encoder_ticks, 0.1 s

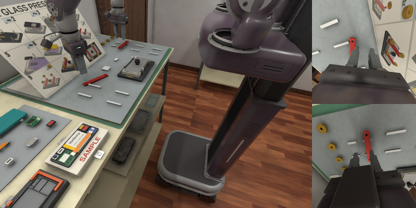R joints 3 68 12 46 0 53 86, 612 -214 909, 1 0 -100, -100 -2 -1, 34. L joints -1 68 9 55 0 49 -117, 595 176 902, -1 0 -100, 88 -47 -1, 30. Torso joints 796. Base. Camera 141 636 1253, 18 -71 -68, -95 -30 6
2079,2827,2187,2571,2049,2648,3027,34,2033,2819,2151,2673,2050,2604,716,30,796,0,0,2048

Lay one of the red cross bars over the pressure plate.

2079,2821,2193,2578,2050,2641,3027,34,2032,2811,2153,2679,2050,2603,716,30,796,0,0,2048
